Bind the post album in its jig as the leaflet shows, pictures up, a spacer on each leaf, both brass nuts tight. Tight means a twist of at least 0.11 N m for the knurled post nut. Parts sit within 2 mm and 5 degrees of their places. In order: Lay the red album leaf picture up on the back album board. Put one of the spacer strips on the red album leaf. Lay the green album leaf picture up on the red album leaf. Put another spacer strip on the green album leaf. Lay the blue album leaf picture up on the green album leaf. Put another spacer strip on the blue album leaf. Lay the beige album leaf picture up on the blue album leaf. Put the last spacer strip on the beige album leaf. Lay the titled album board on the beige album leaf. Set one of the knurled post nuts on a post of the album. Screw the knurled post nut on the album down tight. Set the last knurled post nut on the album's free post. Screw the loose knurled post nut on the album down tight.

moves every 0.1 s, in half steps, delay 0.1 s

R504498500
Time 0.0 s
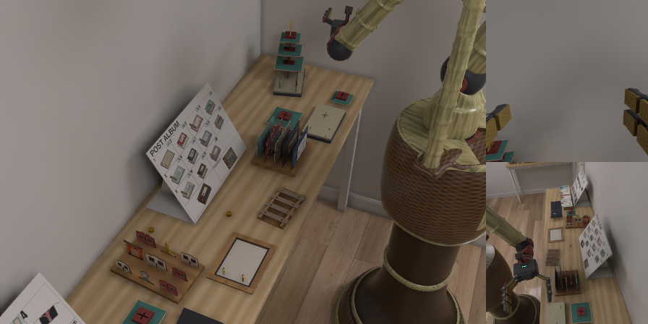C542 R591744714525507597597502475132e627657612

B500500506
B500500521
B500500539
B500500549
B500500547
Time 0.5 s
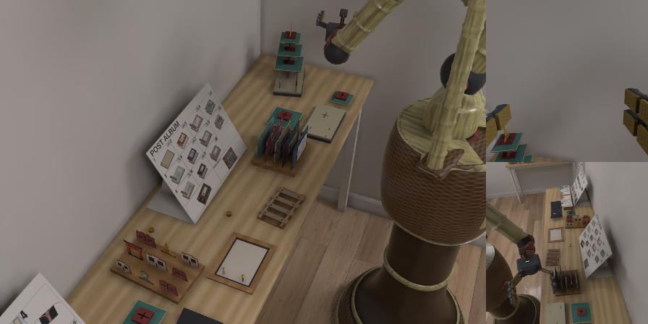C542 R582744709518507598598501482132e626657610

B500500535
B500500517
hold
hold
R503496501
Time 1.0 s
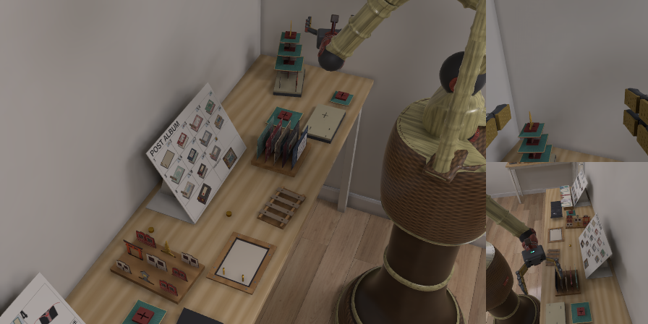C542 R572744702510506599599501490132e624657607

hold
hold
hold
hold
R503494501499500503497
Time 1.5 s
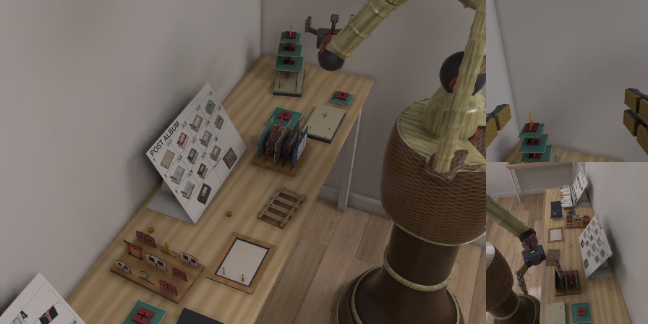C542 R572744702510506599599501490132e624657607

R500480500492500514500
R496468498484502528490
R494478494474504543500
R491504492464506555484
R487526494461512561500
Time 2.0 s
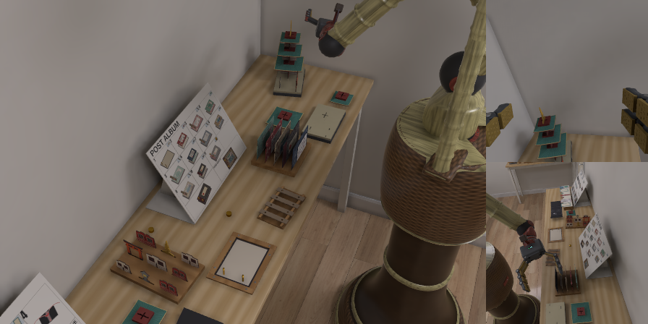C542 R570741701508522597596523487125e631652604

R485534495458516560487
R484540493457518559500
R486540492458522556489
R490542490457526554500
R490544490456528552490
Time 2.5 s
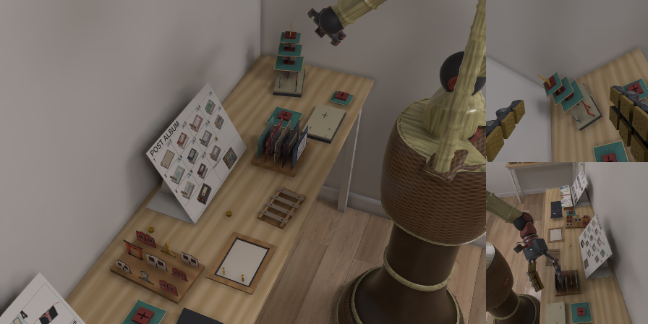C542 R566752699501561579564560453102e637647603

R488544491455532551500
R488546491453536547490
R486546492453538543500e478490533
R488544491451540539490
R488544491451542535500
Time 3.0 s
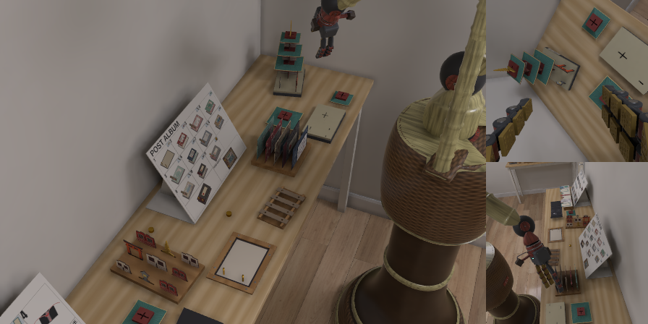C542 R561764697492584553522554419088e635644607

R488544491450544533490
R490546490450546529500
R490544490448546525490
R489544488446546522500
R488544486445548517490
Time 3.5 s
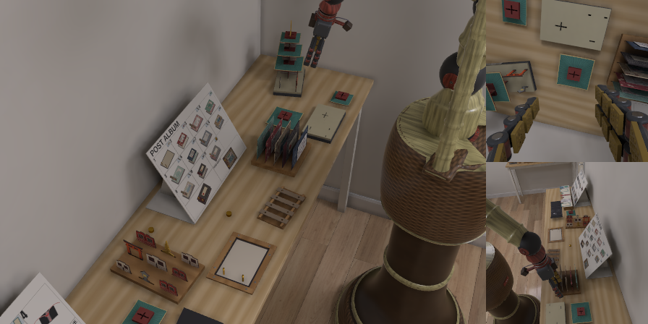C542 R557775695482597517473512404070e627643621

R488546486443548514500
R488544486443548509489
R488544486441546506500
R488544486441546501490
R488544486441544497500
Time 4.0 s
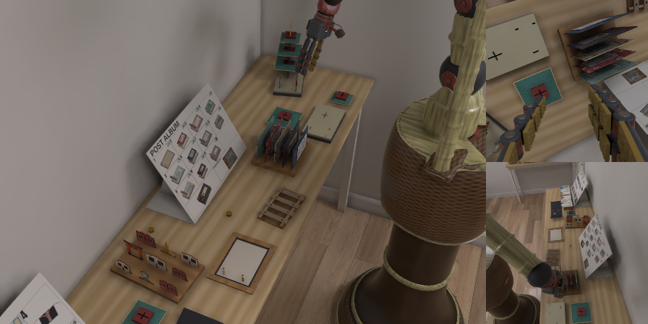C542 R552789692471592475433462436052e619656645

R488542486440544492490
R488544484439542489500
R488544484438540487490
R487542485437536483500
R486542487438534480490
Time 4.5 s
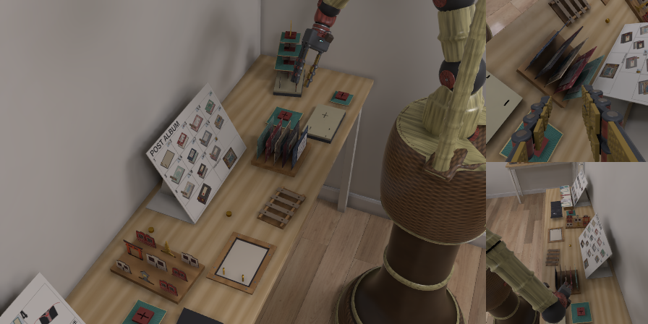C542 R549799690465575444415449486037e613672662

R485544486438532476500
R484546484437530474490
R483546482436524472500
R479548480438520471492
R472552479442516471500
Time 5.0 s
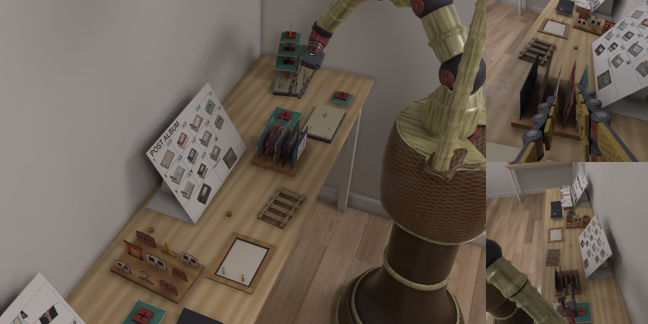C542 R544811688461544419408476531022e607701679

R466552476451512475500
R465546474472506486500
R468534477490504494500
R479516484
hold
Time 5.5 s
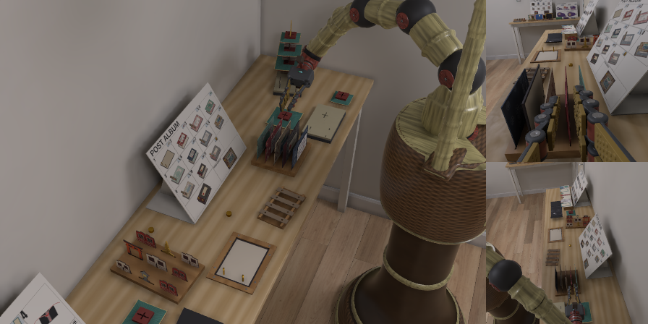C542 R535823683460526412409501541018e601727684

hold
hold
hold
hold
R500494496
R501494493
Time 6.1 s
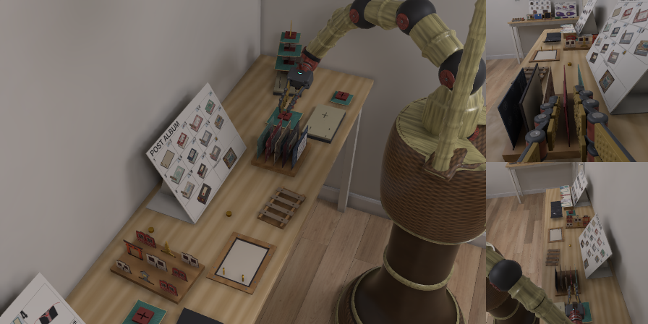C542 R535823683460526412409501542018e600728683

hold
hold
hold
R499510487501498502500
R499526473
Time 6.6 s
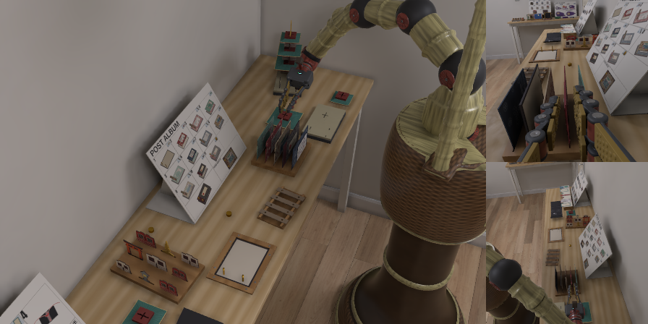C542 R535823683460526412409501542018e600727683

R495538464502498499500
R490538462502498499500
R488538463
R488536467
R490530474
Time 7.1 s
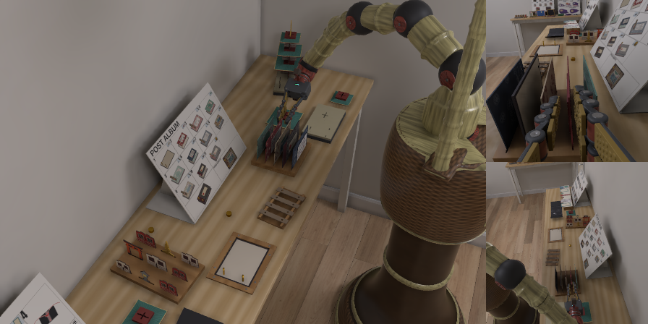C542 R533833675462526411408500540018e597733681

R494522478
R498510488
hold
R501496497
R501496497500500500482
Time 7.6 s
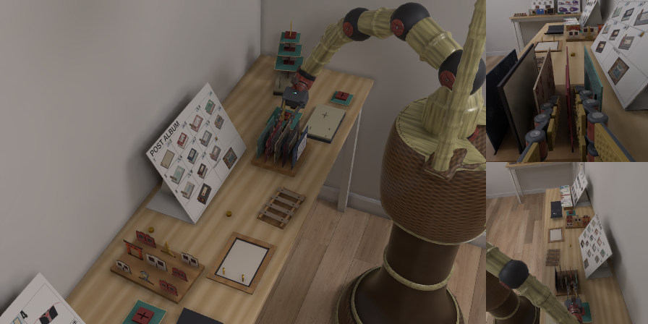C542 R531838671462526412408500540018e595737679

hold
hold
hold
hold
hold
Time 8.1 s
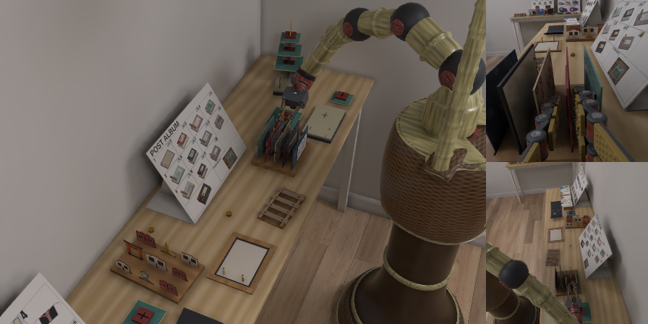C542 R531838671462526411408500540014e595737679

hold
hold
hold
hold
R503478498
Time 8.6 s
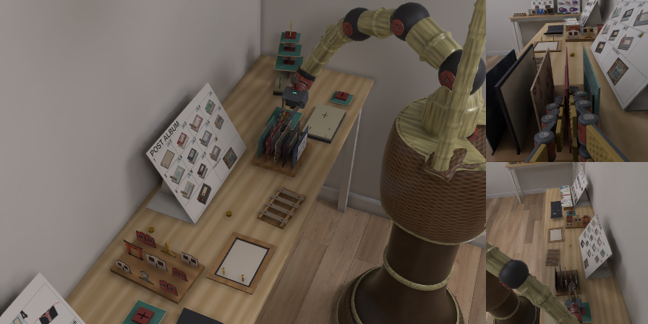C542 R531838671461526412408499540004e595737679

R503458498
R503434498
R502418496
R501398497
R502386492498498497500
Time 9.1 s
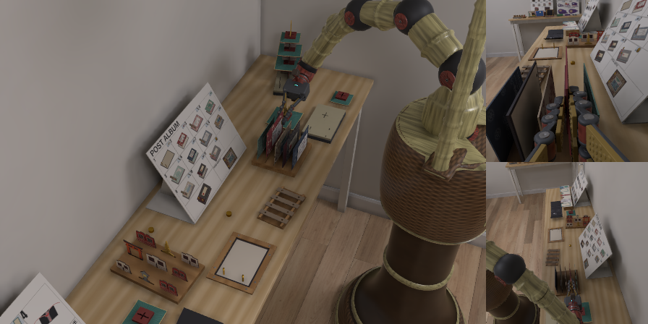C542 R531827671461527412409500540004e596725679

R512390465496500489500
R523410436492500482500e507412464
R532450406489502472500
R531486388487502466500
R513510377484504461500
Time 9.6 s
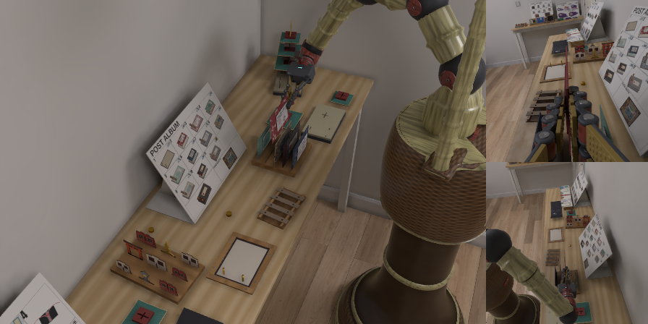C542 R535804659463528411410513542004e598699671

R494518379485504458500
R479520378486504455500
R471520381489506456500
R467520381489506456500
R463518383489508456500
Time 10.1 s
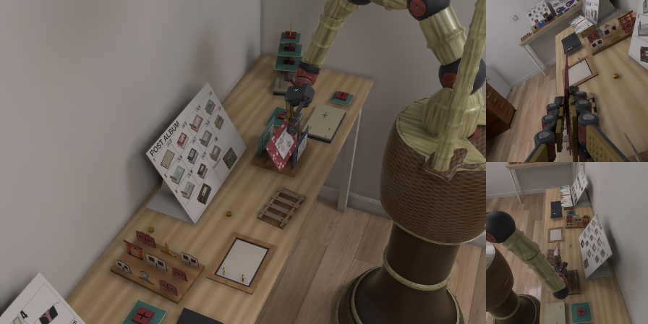C542 R533809628470530409424550541004e588694658

R458518386489508456500
R455520388489508456500
R455520388490508455500
R453520389491508457500
R453518389491508457500
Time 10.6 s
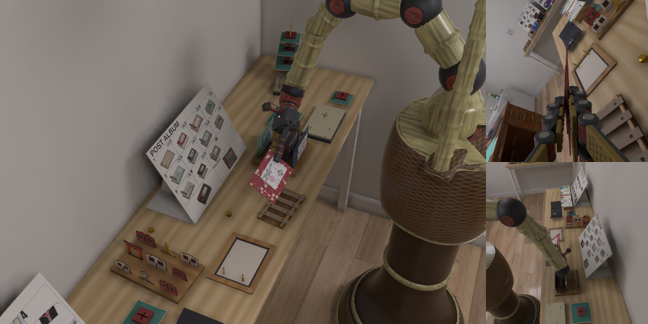C542 R521815598477532408453580539004e573696642

R453518389491510457500
R451518390493510456500
R452520391494508457500
R452524391493508460500
R456530394494508462500
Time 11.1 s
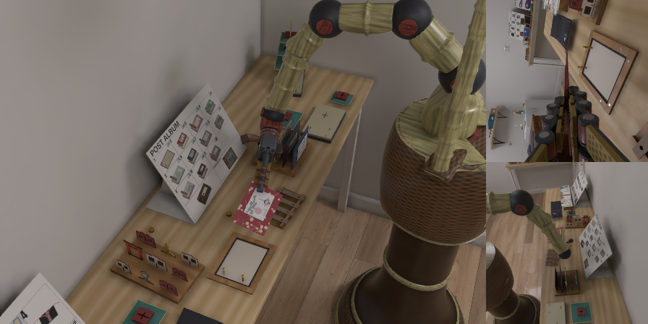C542 R508821569485533407491593535004e560701622

R465540407496508472500
R473546424497506483500
R483546445498504492500
R491538464
R497522483
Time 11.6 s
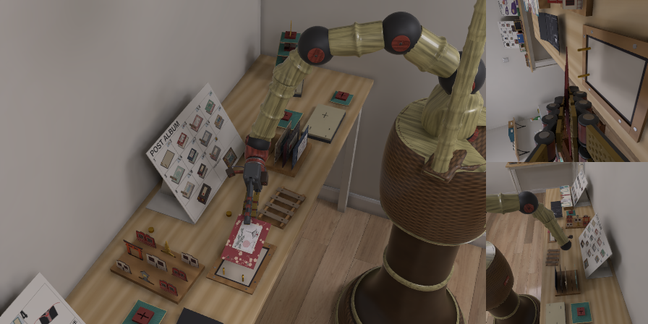C542 R499832546488533406514594531004e552714606

hold
hold
hold
hold
hold
